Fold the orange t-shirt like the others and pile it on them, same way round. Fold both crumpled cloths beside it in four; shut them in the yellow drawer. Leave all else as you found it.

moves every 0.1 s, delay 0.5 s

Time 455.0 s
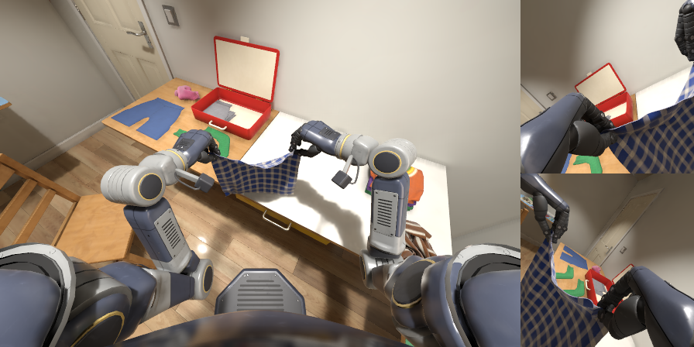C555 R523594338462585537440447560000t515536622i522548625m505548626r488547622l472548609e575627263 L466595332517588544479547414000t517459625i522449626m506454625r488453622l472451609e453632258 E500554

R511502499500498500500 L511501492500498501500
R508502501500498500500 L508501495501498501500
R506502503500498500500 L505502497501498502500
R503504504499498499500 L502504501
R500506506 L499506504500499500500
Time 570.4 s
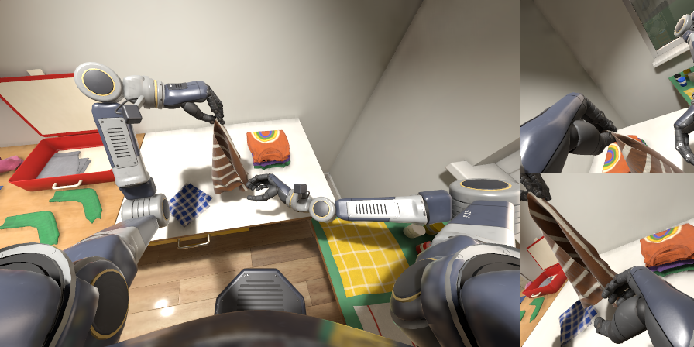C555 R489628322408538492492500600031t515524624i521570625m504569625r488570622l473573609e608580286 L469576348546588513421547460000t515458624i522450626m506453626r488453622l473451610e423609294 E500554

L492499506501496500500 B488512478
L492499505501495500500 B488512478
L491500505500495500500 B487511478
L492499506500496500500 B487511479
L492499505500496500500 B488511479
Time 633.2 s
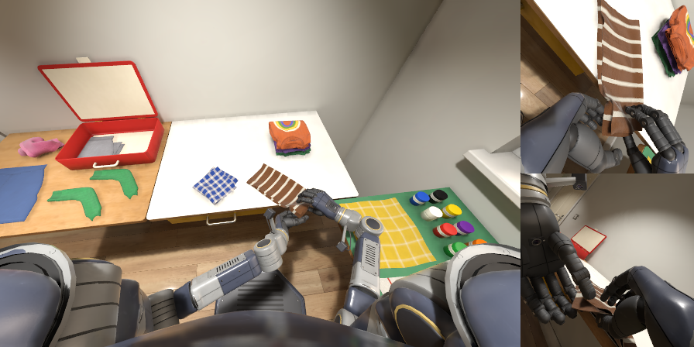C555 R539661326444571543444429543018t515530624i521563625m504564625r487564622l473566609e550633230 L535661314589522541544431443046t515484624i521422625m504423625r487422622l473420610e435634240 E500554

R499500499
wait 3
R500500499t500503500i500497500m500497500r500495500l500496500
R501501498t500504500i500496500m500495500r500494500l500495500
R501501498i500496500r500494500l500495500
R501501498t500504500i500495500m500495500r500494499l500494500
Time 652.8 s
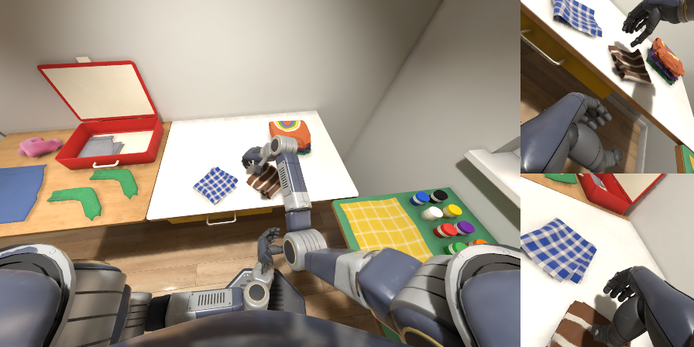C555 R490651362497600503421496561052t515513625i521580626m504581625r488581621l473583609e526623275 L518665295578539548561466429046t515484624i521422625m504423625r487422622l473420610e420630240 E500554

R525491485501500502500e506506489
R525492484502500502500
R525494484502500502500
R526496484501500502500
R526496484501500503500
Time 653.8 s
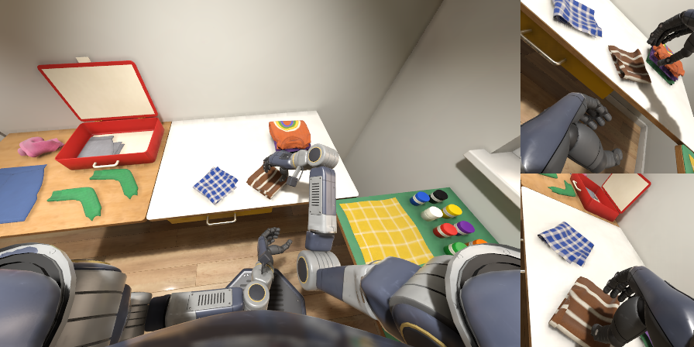C555 R511642349489599509422486561052t515513625i521580626m504581625r488581621l473583609e535630264 L518665295578539548561466429046t515484624i521422625m504423625r487422622l473420610e420630240 E500554

R530499481502501503500
R529499482
R518500488501500501500
hold
hold
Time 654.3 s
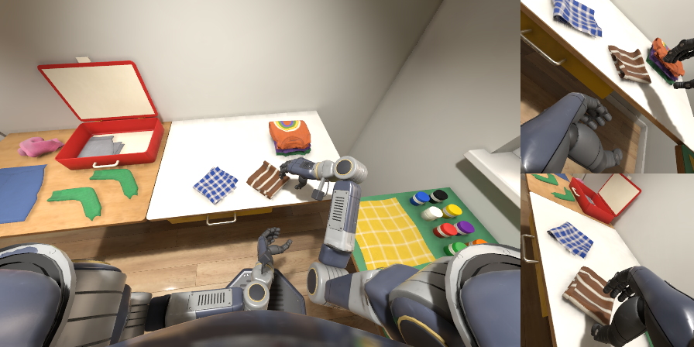C555 R527641339484598513423479561052t515513625i521580626m504581625r488581621l473583609e541633256 L518665295578539548561466429046t515484624i521422625m504423625r487422622l473420610e420630240 E500554

hold
hold
hold
L494499501504502505500t500496500i500502500r500502500l500502500
L488499503507505509500t500491499i500504500m500502500
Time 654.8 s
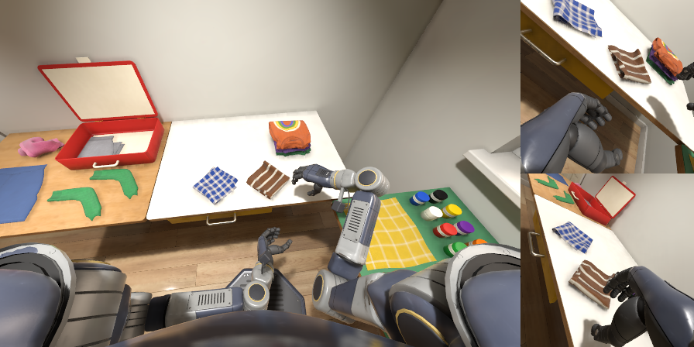C555 R537641334481597516424475561052t515513625i521580626m504581625r488581621l473583609e544634251 L518665295578539548561466429046t515484624i521422625m504423625r487422622l473420610e420630240 E500554

L486499503507507510500t500496500i500502500m500501500
L486499502507507510500t500492499i500505499m500503500
L486499503507506510500t500504500i500500499m500501500e486494503
L486499503507506510500i500499500
L486498503507506510500
L486499503507506510500i500499501
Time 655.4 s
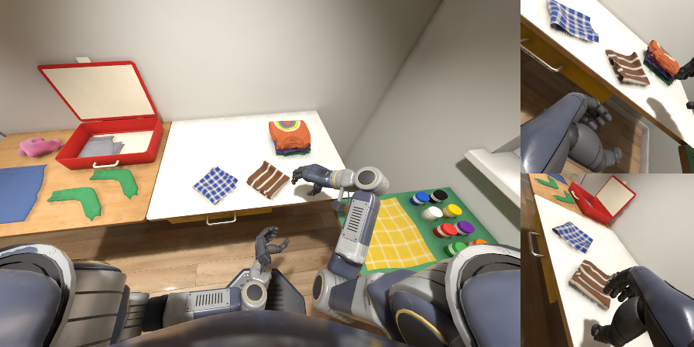C555 R537641334481597515424476561052t515513625i521580626m504581625r488581621l473583609e544634251 L515665296577542548561474425042t515481624i521424625m504423625r487423622l473422610e418629240 E500554

L485499502508506510500
L485499502508506510500
L485499502507506510500
L485499502507506510500
L484499503507506510500e485489505
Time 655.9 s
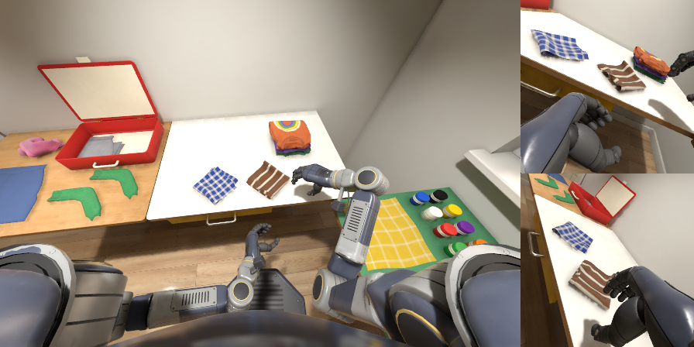C555 R537641334481597515424476561052t515513625i521580626m504581625r488581621l473583609e544634251 L507665298574551544554495416041t515481624i521425625m504425625r487424622l473422610e410626240 E500554

L484499503507506511500
L484499502505504512500
L484499502504501512500
L484499502503500513500
L483500501503500513500
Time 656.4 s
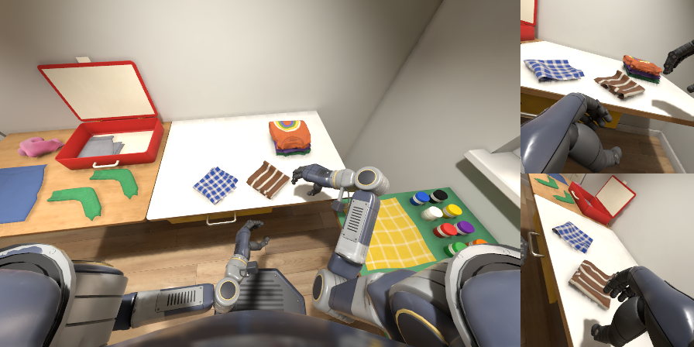C555 R537641334481597515424476561052t515513625i521580626m504581625r488581621l473583609e544634251 L499665299568558544542517411041t515481624i521425626m504425625r487424622l473422610e402621240 E500554

L482500501503500513500e493494501
L482501501504500514500e493494502
L483501502504500514500e494495501
L483501502503500513500
L483501501503500513500
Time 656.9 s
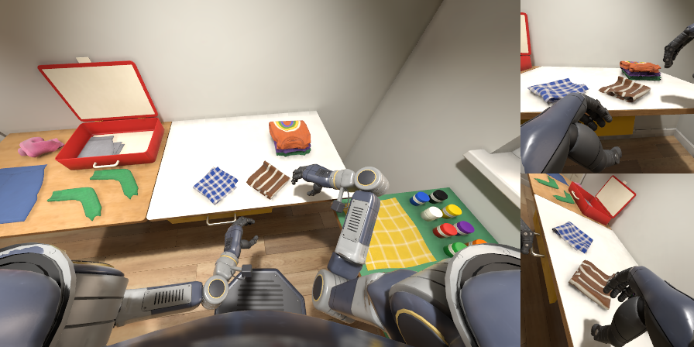C555 R537641334481597515424476561052t515513625i521580626m504581625r488581621l473583609e544634251 L490665301557569545531533411041t515481624i521425626m504425625r487424622l473422610e396616241 E500554

L484502501503500513500
L485503502503500513500
L485503502504500513500e498498501
L485504501504498511500e500500501
L485505501504496509500e503503498
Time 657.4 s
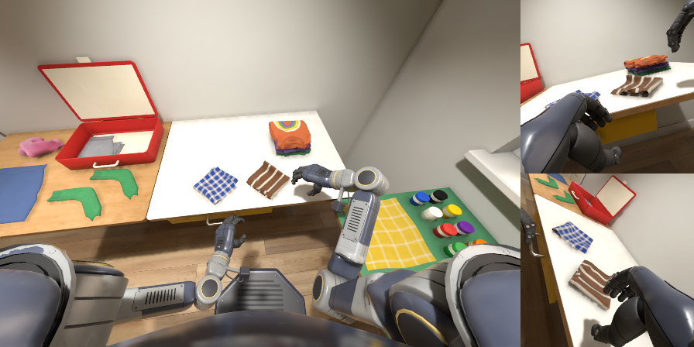C555 R537641334481597515424476561052t515513625i521580626m504581625r488581621l473583609e544634251 L479666303538578550520545413041t515481624i521425626m504425625r487424622l473422610e393613241 E500554

L486507502505495508500e505505497
L486509502505495507500e506505497
L487510502505495507500e507506497
L488510502505494507500e509508498
L491510502505494508500
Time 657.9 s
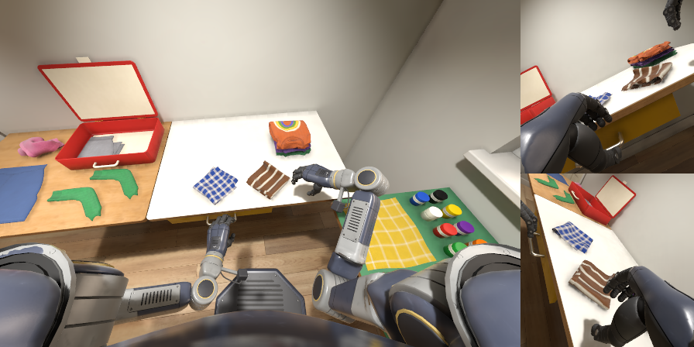C555 R537641334481597515424476561052t515513625i521580626m504581625r488581621l473583609e544634251 L469668304518582555509554417041t515481624i521425626m504425625r487424622l473422610e391612240 E500554

L495510502505495507500
L497509503503497504500
L498507504
L499507504
L500507504
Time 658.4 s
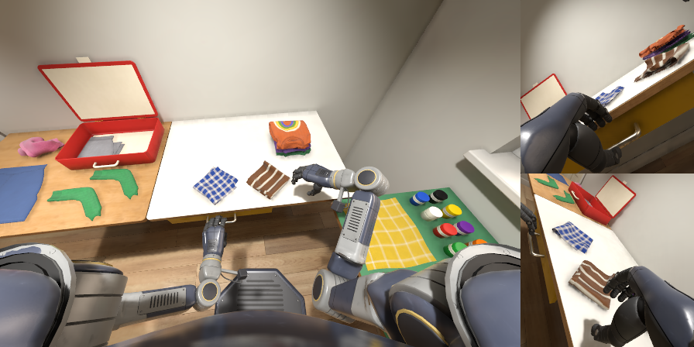C555 R537641334481597515424476561052t515513625i521580626m504581625r488581621l473583609e544634251 L461673306501577563509563423041t515481624i521425626m504425625r487424622l473422610e395615239 E500554

L500507505
L500507506
L500506506
L500506505
hold
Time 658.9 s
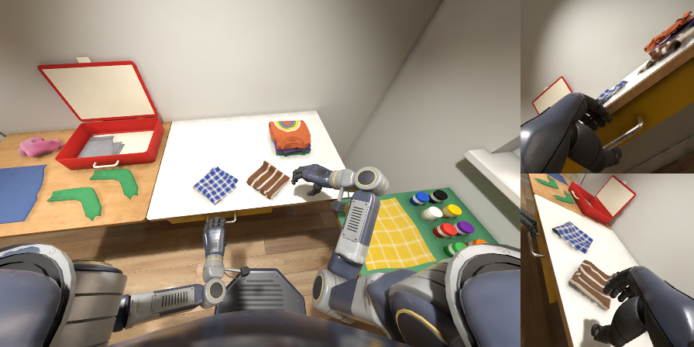C555 R537641334481597515424476561052t515513625i521580626m504581625r488581621l473583609e544634251 L459678308493574567508567426041t515481624i521425626m504425625r487424622l473422610e399618238 E500554

hold
hold
hold
L500502501
L500505502
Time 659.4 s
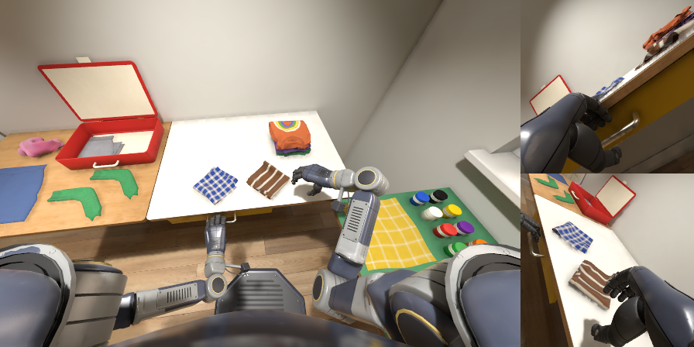C555 R537641334481597515424476561052t515513625i521580626m504581625r488581621l473583609e544634251 L459681311493574567508567426041t515481624i521425626m504425625r487424622l473422610e401620238 E500554

L501506501
L501506500e503502504
L500507500e503502505
L499507501
L500508500
L500509499
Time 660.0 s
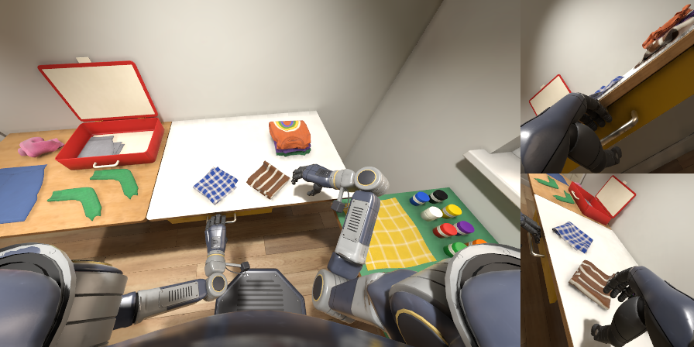C555 R537641334481597515424476561052t515513625i521580626m504581625r488581621l473583609e544634251 L459683312493574567508567426041t515481624i521425626m504425625r487424622l473422610e402621239 E500554

L500509499
L500509499
L500506499
hold
hold
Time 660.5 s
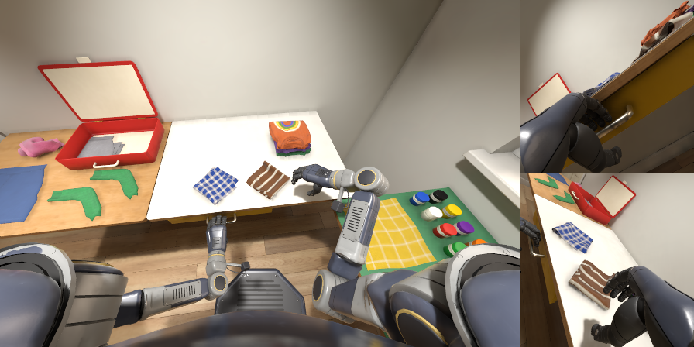C555 R537641334481597515424476561052t515513625i521580626m504581625r488581621l473583609e544634251 L459687313493574567508567426041t515481624i521425626m504425625r487424622l473422610e404622240 E500554

Ll499502500
Lt500497500m500504500r500505500l500499500
L501499500t500496500
L500499501m500504500r500501500
L500498502t500497500m500504500
L500497502t500497500m500504500l500499500
L500497501m500504500r500499500
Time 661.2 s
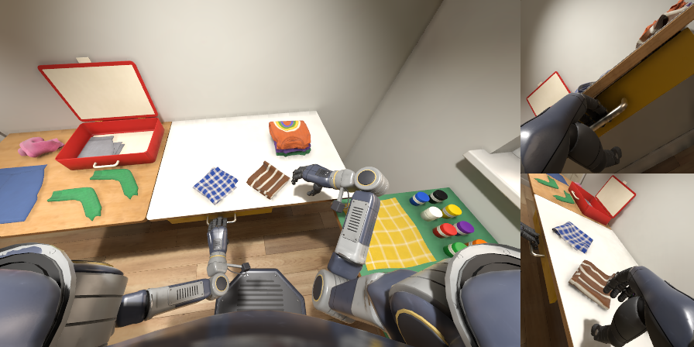C555 R537641334481597515424476561052t515513625i521580626m504581625r488581621l473583609e544634251 L459691313493574567508567426042t515481624i521424626m504425625r487424622l472420609e406623240 E500554

L500498501t500497500m500504500
L500498502m500504500
L500497502t500497500m500504500l500499500
Lm500504500
L499498501t500498500m500504500
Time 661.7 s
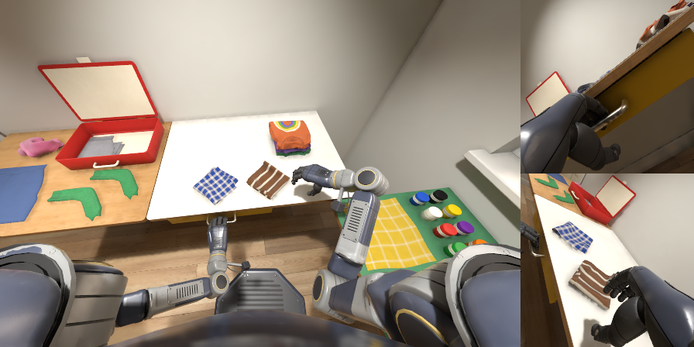C555 R537641334481597515424476561052t515513625i521580626m504581625r488581621l473583609e544634251 L459690314493574566508567426033t515476624i521425626m504432625r487425622l473419609e406623240 E500554

L499498502t500498500m500504500l500499500
L500498502t500498500m500504500
L500498502t500498500m500504500
L500498501t499498500m500504500l500499500
L500498500t499498500m500505500
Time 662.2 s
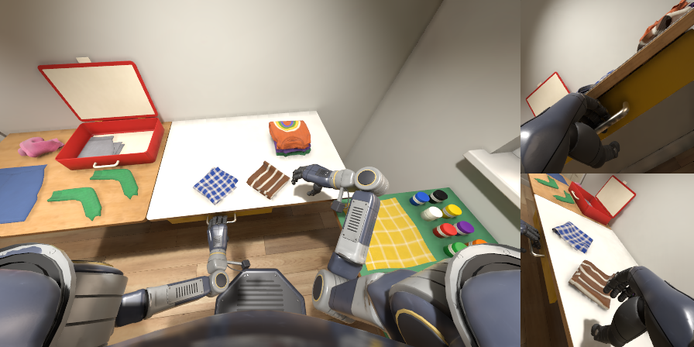C555 R537641334481597515424476561052t515513625i521580626m504581625r488581621l473583609e544634251 L458689315493574567508567426026t515473624i521425626m504438625r487425622l473418609e405623240 E500554

Lt500498500m500505500
Lt500503500m500505500l500499500
Lt500498499i500504499m500500499r500501500
Lt501486496i500510498m500502498r500503499
Lt503473490i499516496m500505496r501504499l500501500
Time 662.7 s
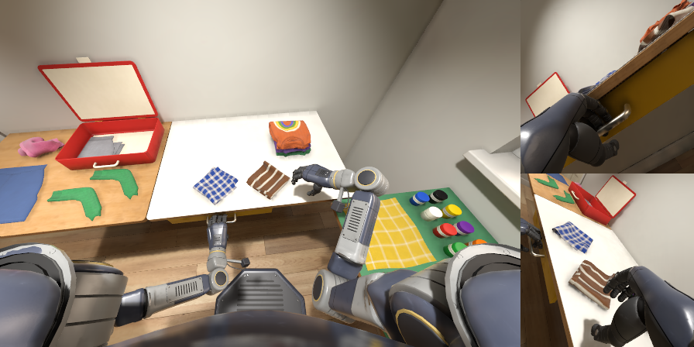C555 R537641334481597515424476561052t515513625i521580626m504581625r488581621l473583609e544634251 L458688316493574567508567426021t515470624i521425626m504444625r487425622l473417609e405623239 E500554

Lt504468485i499518495m500508495r501505499
Lt503478488i500514496m500508496r500504499
Lt502483491i500508498m501508497r500504500l500501500
Lr500503500
Lt502482491i500507498m501508497r500503500l500501500
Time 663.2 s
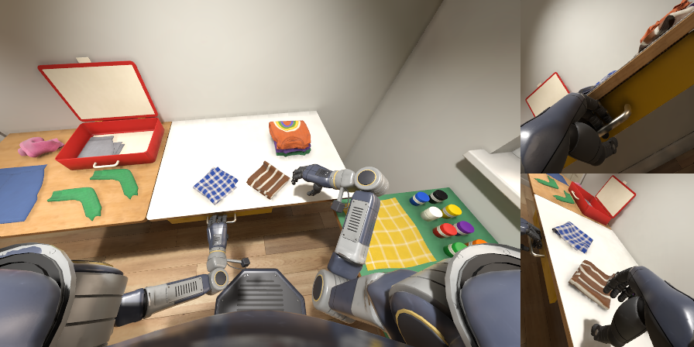C555 R537641334481597515424476561052t515513625i521580626m504581625r488581621l473583609e544634251 L458688316493574567508567426008t515463622i521431624m504448624r487427621l473415609e405623239 E500554

L501497497t502481490i500508498m500509497r500503500l500501500
L502497495t502480489i500508497r500503500
L502497494i499509497m500510495r500503500l500501500
L502497492t503479489i499510496m500512494r500503500e498499503
R501499498 L502497491r500503499
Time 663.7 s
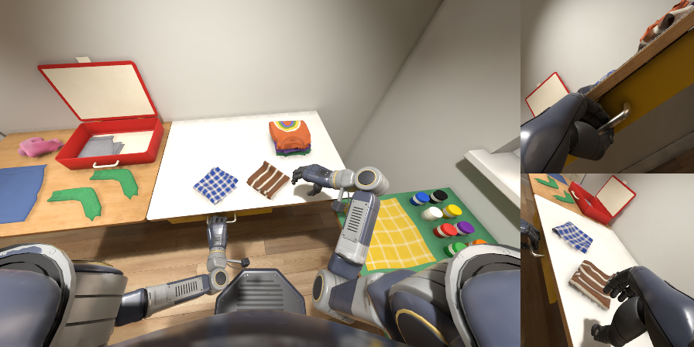C555 R537641334481597515424476561052t515513625i521580626m504581625r488581621l473583609e544634250 L458689316493574566508567426000t517452618i521442622m505451623r488432621l473417609e405623239 E500554

L503497490m498514493r500503499l500501500
L502497490i500512496m501515492
L502497491t503479488m501516492
hold
hold
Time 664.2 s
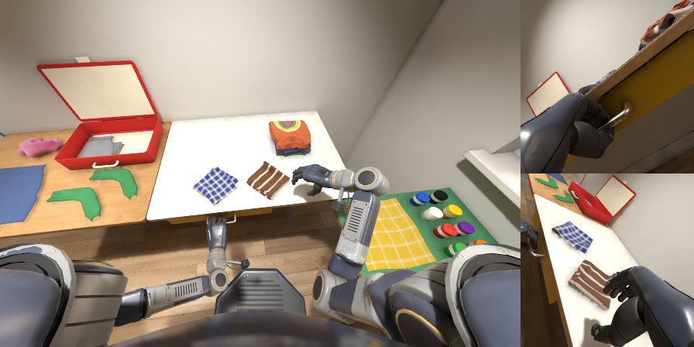C555 R537641333481597515424476561052t515513625i521580626m504581625r488581621l473583609e544634250 L458689314493574566508567426000t518451619i521442623m506450626r488437621l473419609e405622239 E500554

hold
Lt503478487i499513495m501517491r500500501l500501500 B497500500
B486499500
B472497500
Lm502518490r500503499l500501500 B459495500
B449494501
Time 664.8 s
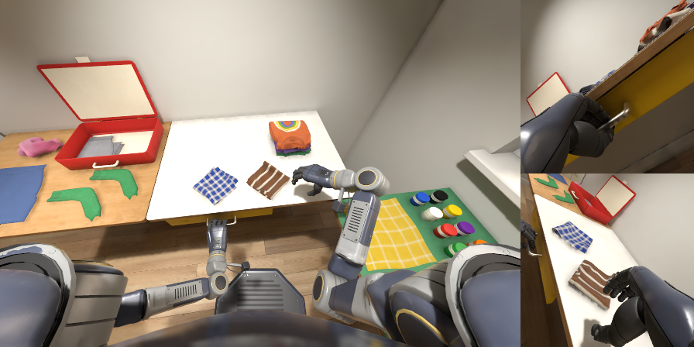C555 R537641333481597515424476561052t515513625i521580626m504581625r488581621l473583609e544634250 L458689313493574566508567426000t517451620i522442624m504450626r488439620l473419609e405622239 E500554

B442494501
B441494500
B444494500
B450495501
B459496501
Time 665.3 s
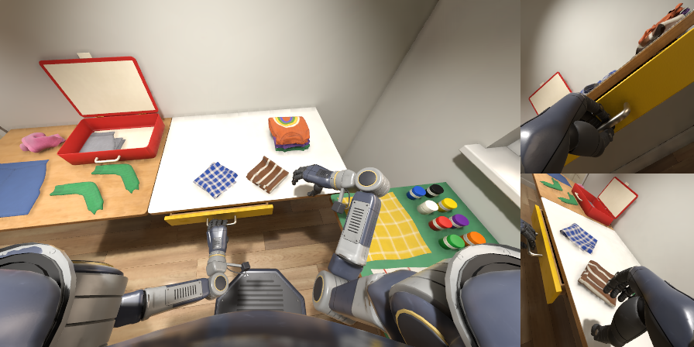C555 R537641332481597515424476561052t515513625i521580626m504581625r488581621l473583609e544634248 L459689311493575566508567426000t517450620i522442624m504449627r488439621l473420609e405622237 E500554

Lt503477486m503518489r500500501l500501500 B471497500
B485498500
hold
Lt503478487m502517490r500504499l500501500
hold
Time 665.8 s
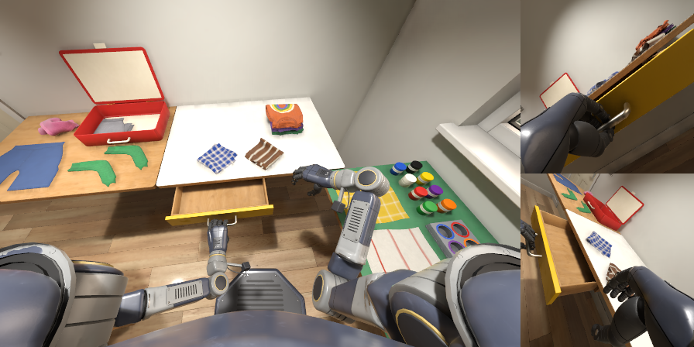C555 R537641334481597515424476561052t515513625i521580626m504581625r488581621l473583609e544634251 L459689313493574566508567426000t517451620i522442624m503450626r488441620l473421609e404622240 E500554

Lt503477486l500501500
Lm501513492r500502499l500501500
Lr500502500
Ll500501500
Lt503476486r500501500l500501500
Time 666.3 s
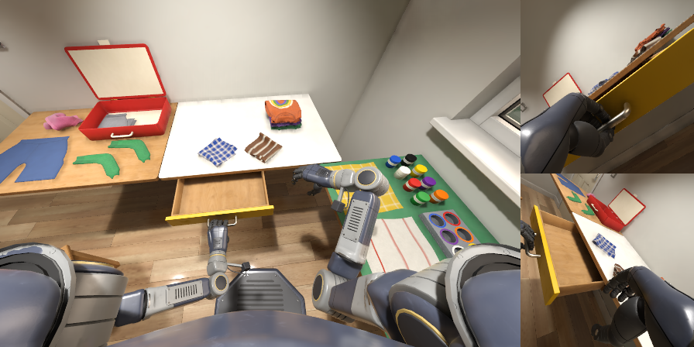C555 R537641334481597515424476561052t515513625i521580626m504581625r488581621l473583609e544634250 L459689312493575566508567426000t517451620i522443624m504453625r488441621l473422609e404622240 E500554

Lr500501500
L500499499500500500500l500501500
L500499497l500501500
L500499493r501503499
L501499490m501514492r500502499l500501500
L501498487m501515491l500502500
